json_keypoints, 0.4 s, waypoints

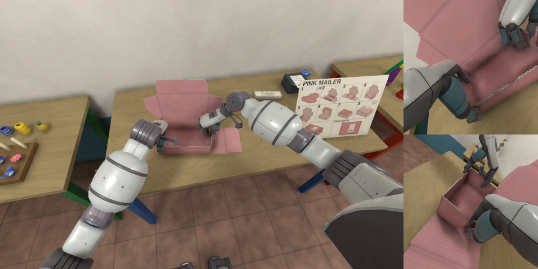R 627 -134 803, 8 -1 -100, 17 99 1, 0, tips 20 46 153, 28 62 154, 7 64 153. L 594 100 836, 3 11 -99, -99 16 -1, 61, tips 21 -2 153, 20 -112 155, 9 -55 93. Base. Head -9 54. Camera 105 -12 1533, 58 -9 -81, -16 -99 0
{"right": {"points": [617.9, -133.0, 923.0, 625.7, -143.6, 803.3, 629.0, -123.9, 803.4], "thumb": [20.4, 46.0, 152.8], "index": [28.0, 62.5, 154.0], "middle": [6.8, 63.9, 152.7]}, "left": {"points": [591.0, 87.3, 955.5, 554.2, 106.8, 835.9, 634.0, 94.1, 836.6], "thumb": [21.4, -2.3, 153.4], "index": [20.4, -112.1, 154.7], "middle": [8.7, -54.7, 92.9]}, "base": [0.0, 0.0, 0.000], "head": [-0.163, 0.947]}

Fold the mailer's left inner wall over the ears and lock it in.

{"right": {"points": [617.0, -133.3, 905.8, 623.9, -145.5, 786.2, 627.2, -125.5, 786.1], "thumb": [25.5, 78.7, 138.5], "index": [28.9, 41.6, 144.0], "middle": [6.9, 57.1, 149.2]}, "left": {"points": [592.8, 90.7, 935.6, 555.7, 109.9, 816.4, 634.1, 98.7, 816.5], "thumb": [21.4, -4.0, 153.3], "index": [18.1, -111.5, 154.4], "middle": [8.9, -55.1, 93.5]}, "base": [0.1, 0.1, 0.000]}
